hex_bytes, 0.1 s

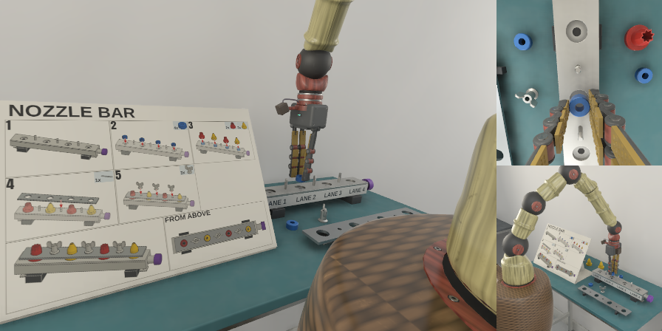R 155 184 681, 0 100 1, -46 0 89, 26. Base. Camera 289, 1 25 97, 100 -6 0

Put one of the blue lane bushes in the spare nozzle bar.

7FC806833800800800E0D800800800
